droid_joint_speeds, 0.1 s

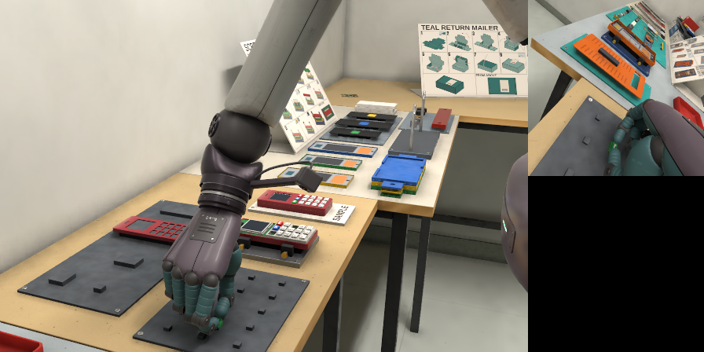R joints -7 49 0 105 -116 -41 41, 461 170 3, 0 0 -100, -1 100 0, 1, tips 17 34 107, 19 57 109, 6 43 74, -10 40 66, -21 40 59. Torso joints 684. Base. Camera 195 695 385, 35 -88 -31, -93 -37 1

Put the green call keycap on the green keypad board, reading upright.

[-0.02, -0.03, 0.00, 0.01, 0.00, 0.00, 0.03, 1.00, 0.010, 0.018, 0.000, 0.010, -0.012, 0.001, 0.003, -0.003, -0.027, 0.000, 0.001, -0.021, 0.000, 0.000, -0.020, 0.000, 0.000, 0.000, 0.00]
